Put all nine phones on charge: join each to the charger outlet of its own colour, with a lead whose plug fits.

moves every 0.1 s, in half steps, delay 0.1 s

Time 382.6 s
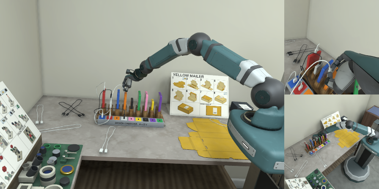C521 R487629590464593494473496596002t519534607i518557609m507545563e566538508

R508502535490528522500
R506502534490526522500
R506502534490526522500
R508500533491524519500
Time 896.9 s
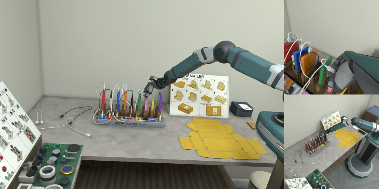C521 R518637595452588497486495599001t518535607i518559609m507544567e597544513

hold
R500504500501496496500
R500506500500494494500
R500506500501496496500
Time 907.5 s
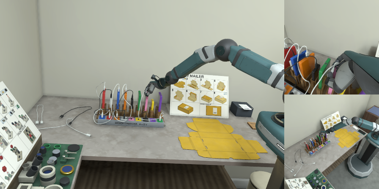C521 R519635596445584500492495600001t518535607i518559608m507544568e598542512

R485492498
R485494500
R492496500
R498498499500500500500
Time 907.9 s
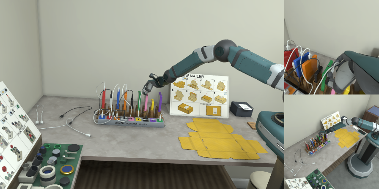C521 R516633596445584499491496600001t518535607i518559608m507544568e597543512

hold
hold
R488486495498494492500i501495498
R474472489496488487500t500505498m500501499
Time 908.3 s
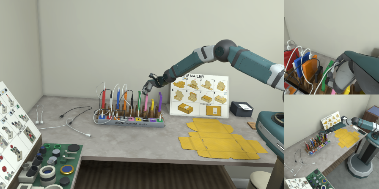C521 R516633595446584498491496599001t518535607i518559608m507544568e597543512

R463476486497488488500i501495497m500501498
R457492490500490492500m500500497
R472500512499498498500m500500497
R496502535499506504500t500506497i501495498
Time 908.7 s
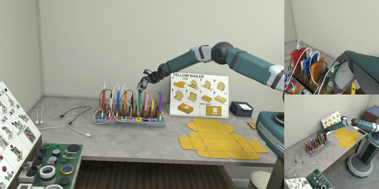C521 R508629593453588493482499598001t518535607i518559608m507544565e594545510

R510502541499508504500
R515502535501506504500
R511508522501504502500
R508510512
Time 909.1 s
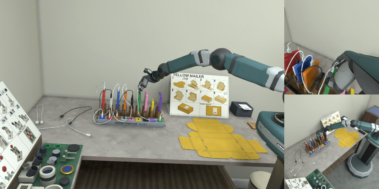C521 R509630601450587495488498599001t518535607i518559608m507544564e595552513

R506508507500502500500
hold
hold
hold
R500502500t501507497i501494497
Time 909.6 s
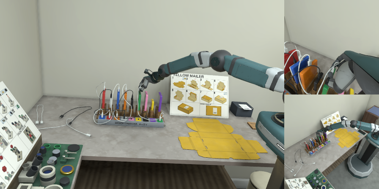C521 R510631602450587495488499599001t518535607i518559608m507544564e595554514

R500504500m500501499
R500506500
R500506500
R500506500t500507496
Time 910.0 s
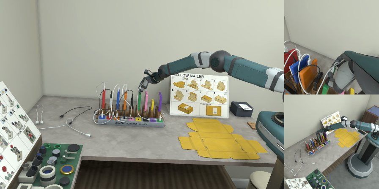C521 R510632603450587495488499599002t518535607i518559608m507545563e595555514

R500506500
hold
Rt500508496i501492496
Rt501509496
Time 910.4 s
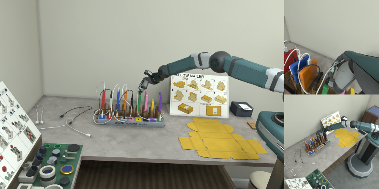C521 R510633603450587495488499599002t518535607i518559608m507545563e595556514

Rt501511495i502490495
Rt501512494i502489494
Rt501514493i502488493
R500496500
R499490498
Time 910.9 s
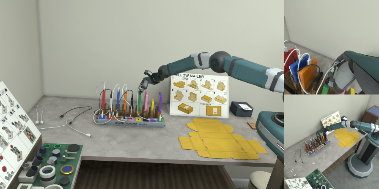C521 R510633603450587495488499599002t518535607i518559608m507545563e595556514

R499492488500498500500t501512494i502489494
R498496480t501508496i502492496m500500499
R499500484t501507497i501493497
R500506494
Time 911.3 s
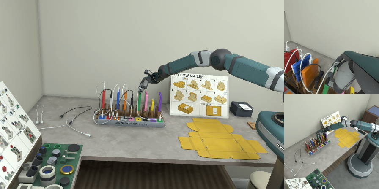C521 R510631600450587495488499599001t517535607i518559608m507545563e595552513

R500508500
R500506500
hold
Rt501508496i501493496
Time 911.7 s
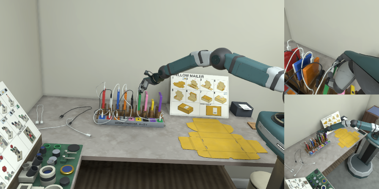C521 R510632600450587495488499599002t517535607i518559609m507545562e595552513

Rt501510495i502491495
Rt501511494
Rt501512493i502489494
R498498501501502502500t501514493i502488493
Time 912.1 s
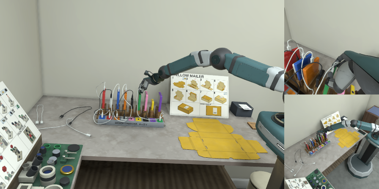C521 R510632600450587495488499599001t518535607i518559608m507545562e595552513

R497494503499502504500
R497492509t501512494i502489494
R498496513500502500500t501508496i501492496
R499504511t501507497i501493497
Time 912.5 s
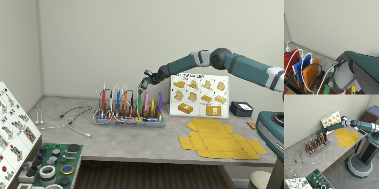C521 R510632601449586495489499599001t517535607i518559609m507545562e595552513

R500508506
hold
R500502500t501507496
hold
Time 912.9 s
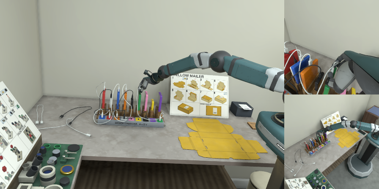C521 R510632602449586496489499599002t518535607i518559609m507545562e595555514

hold
Rt501508496i502493496
Rt501507496i501494496
R501502502
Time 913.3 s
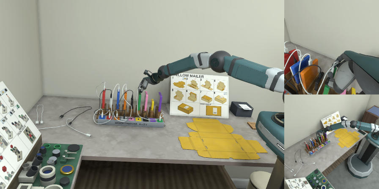C521 R510632602449586496489499599002t518535607i518559609m507545562e595555514

R501502504i501494497
Rt500507497
Rt500508497i501493497
hold
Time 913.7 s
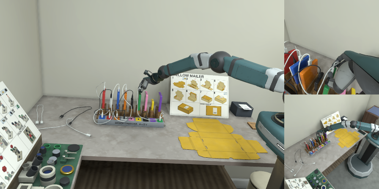C521 R510633603449586496489499599002t518535607i519559608m507545562e595556514

Rt500509496i501492496
Rt501510495i502491495
Rt501512494i502489494
R498502501t501513493
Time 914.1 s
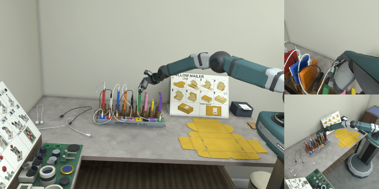C521 R510632603449586496489499599002t518535607i518559608m507545562e595556514

R499502502i502488493
hold
hold
hold
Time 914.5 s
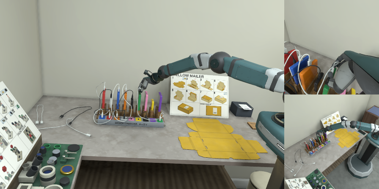C521 R510633603449586496489499599002t518535607i518559608m507545562e595557514

R499502502
R499502504
hold
hold
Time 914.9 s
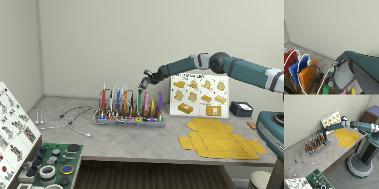C521 R510632603449586496489499599002t518535607i518559608m507545562e595557514

hold
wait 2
R499502502
hold
R499502502501502502500
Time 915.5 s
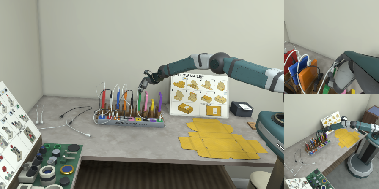C521 R510632604449586496490499599002t518535607i518559608m507545562e595558514

hold
R500502500500500500500
hold
hold
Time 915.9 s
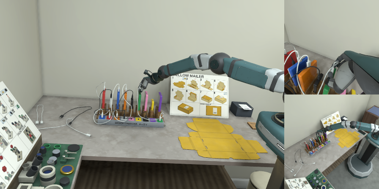C521 R510632604448586496490498599002t518535607i518559608m507545562e595558514

R498496501496502499500
R498492501492504500500
R495494497485510500500t501512494i502489495
R494496493479512500500t501508496i502493496
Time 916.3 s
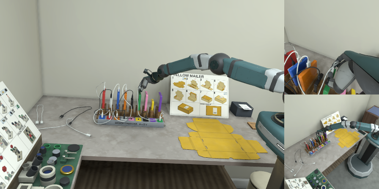C521 R509632604449586494492501600002t518535607i518559608m507545562e595558514

R496498495485510498500t500507497i501494497
hold
hold
R500498500500500500500
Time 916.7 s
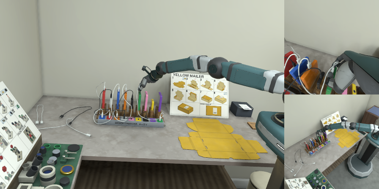C521 R509632603448585489498512599002t517535607i518559608m507545562e594563514

hold
hold
R500506500
R500510500
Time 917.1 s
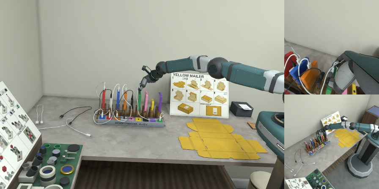C521 R509631603448585489498512599002t517535607i518559608m507545562e594563514

hold
hold
Rt501508496i501492496
Rt501507497i501494497
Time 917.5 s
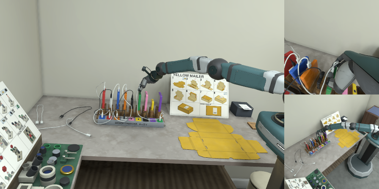C521 R509632603448585489498512599002t517535607i518559608m507545562e594564514

Rt501508496i501493496
Rt501509496i501492496
Rt501507497i501494497
Ri501493497
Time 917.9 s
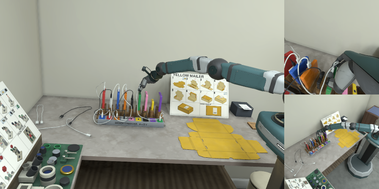C521 R509632603448585489498512599002t517535607i518559608m507545562e594564514

hold
hold
Rt501508496
Rt501510495i502491495
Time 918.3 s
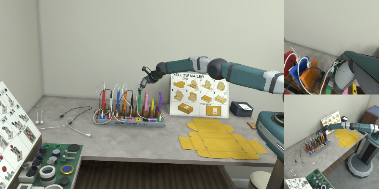C521 R509632603448585489498512599002t517535607i518559608m507545562e594564514

R502502499t501511494i502490495
R506502498t501513493i502489494
Rt501512494
R502502499
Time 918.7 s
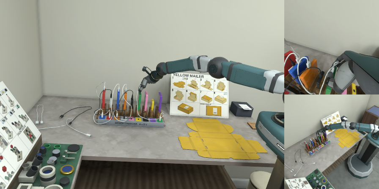C521 R509632603448585489498512599002t517535607i518559608m507545562e595563514

Rt502514492i503488493
hold
Rt502514493i502488493
Rt501512494i499489494
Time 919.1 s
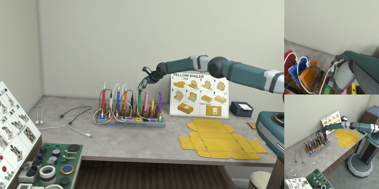C521 R510633603449585489498512599001t518536606i522558608m507545562e595562514

Rt501510495i498491495
Rt502511494i501489494
R500502500t502512494
R502502499t502513493i502487493
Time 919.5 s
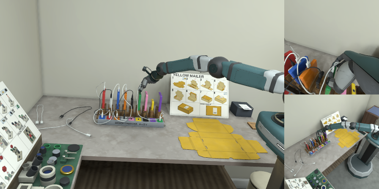C521 R510632603448585489498512599001t517536607i519559609m507545562e595562514

R504502501
R504502501
hold
hold
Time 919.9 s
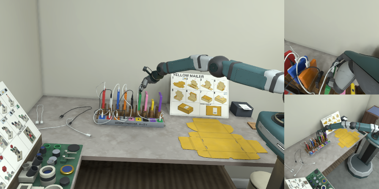C521 R510632603449585489498512599001t517536607i519559609m507545562e595561514

hold
hold
R502502499
R504502501500502500500
R504502501
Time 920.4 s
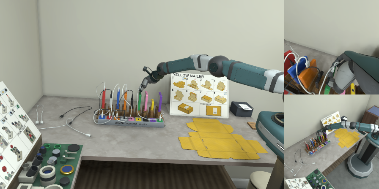C521 R510632603449585489498512599001t517536607i519559609m507545562e595561514

R502502499500500500500
Rt502511494i502489494
Rt501508496i501492496
Rt501507497i501493497
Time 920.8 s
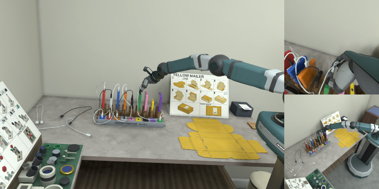C521 R511633603448585489499512599001t517536607i519559609m507545562e595560515

hold
R499502502502500499500
R499502504502498499500
R501502502502498499500i501493496
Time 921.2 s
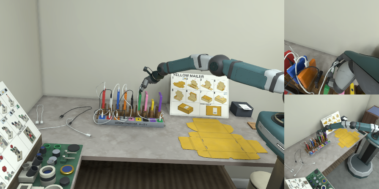C521 R511632603448585489498512599001t518535607i519559609m507545562e595560515

Rt501509496i501492496
Rt501510495i501491495
Rt501511494i502490494
R499502502t501513493i502488493
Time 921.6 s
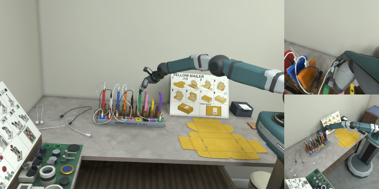C521 R511633603449585490498511599001t518535607i518559609m507545562e595560515

R499502502504498501500
R499502502506496500500
hold
hold
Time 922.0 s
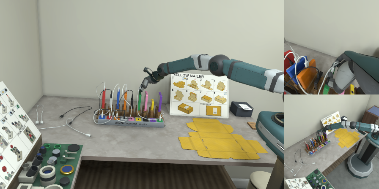C521 R511633604449585491496508600001t518535607i518559608m507545562e595560515

R499504498507496502500
R501504496513494502500
R501502496509494502500
hold
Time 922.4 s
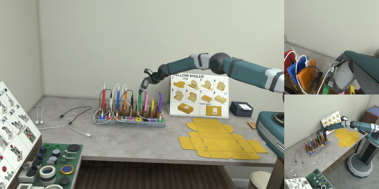C521 R511633603448585494493503600001t518535607i518559608m507545562e595557514

hold
hold
R500496500502500501500
R500492500507498504500
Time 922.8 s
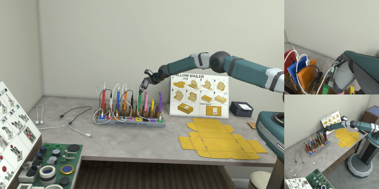C521 R511633603448585495492502600001t518535607i518559608m507545562e595556514

R502492499517498509500t501512494i502489494
R503494495525496515500t501508496i502493496
R504496493527498519500t500507497i501494497
R504500493525500520500
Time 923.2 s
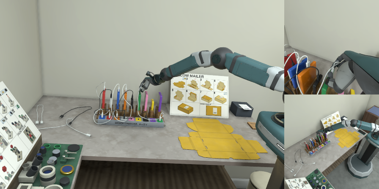C521 R511631603443582504491489599001t518535607i518559608m507545562e596551514

R503502497514500513500
R500500500
hold
hold
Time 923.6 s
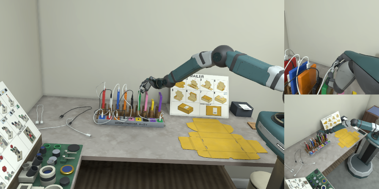C521 R511631603435575512492477597002t517535607i518559609m507545562e596549513

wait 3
R500506500
R500510500
R500508500
hold
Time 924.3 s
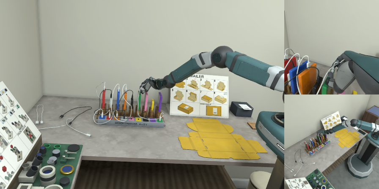C521 R511632603435575512492477597002t517535607i518559609m507545562e596550513

Rt501508496i501493496
Ri501494497
Rt502508496i502493496
Rt502509495i502491495
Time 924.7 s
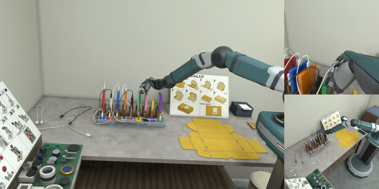C521 R511632603435575512492477597002t517535607i518559608m507545562e596550514

Rt502511495i502490495
Rt501507497i501494497
hold
hold
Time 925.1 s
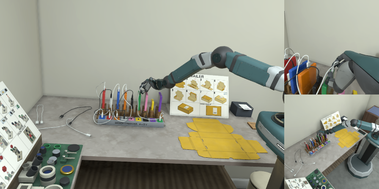C521 R511632603435575512492477597001t518535607i519559608m507545562e596550514

hold
hold
R498500499
R496500499
hold
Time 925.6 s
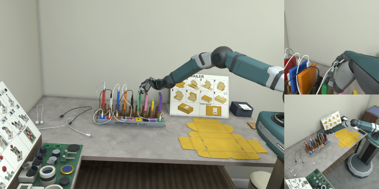C521 R511632603435575512492477597001t518536607i519559608m507545562e596550513

hold
hold
R498502501
R496502499
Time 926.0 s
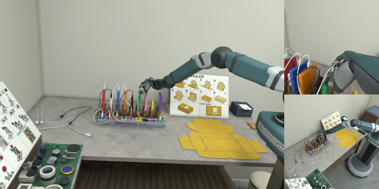C521 R511632602435575512492478597001t518535607i519559608m507545562e596551513

Ri500493496
Ri500494497
Rt501508496i501492496
Rt501509495
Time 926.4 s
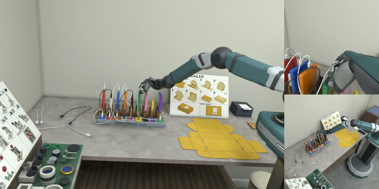C521 R510632602435575512492477597001t518535607i518559608m507545562e596551513

R498502501t501511494i502490495
Rt501512493i502489494
R496502499502498499500t501513493i502488494
hold
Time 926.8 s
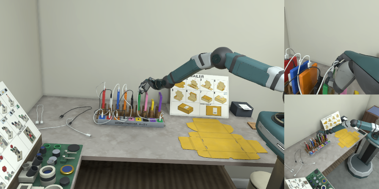C521 R510632602435575512492478597001t518536607i518559608m507545562e595551513

R498500501500500500500t501512494i502489494
Rt501513493i502488493
Rt502511494i502489494
Rt502513493i502488493
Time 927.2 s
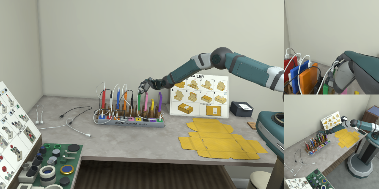C521 R510632602435575512491477597001t518536607i518559608m507545562e595551513

R496500499t501510495i502491495
Rt500507497i501494497
hold
hold
